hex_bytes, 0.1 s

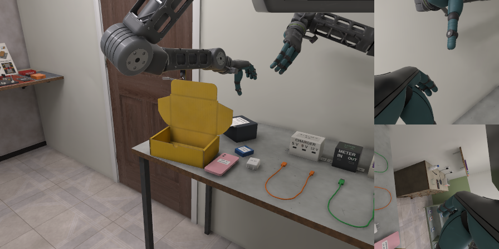R 306 183 974, -59 81 -1, -7 -6 -100, 96, tips 15 -12 123, 21 106 124, 4 106 125, -13 107 122. L 232 269 1087, 37 86 34, -63 50 -59, 82, tips 15 1 124, 21 -96 126, 4 -95 125, -12 -96 122. Base. Camera 539, 0 37 93, 100 0 0

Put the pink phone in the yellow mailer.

8008008008008008000008008008008008008008008008008008008008008008008008008002618008008008008008008008008008008008007DC7CC835
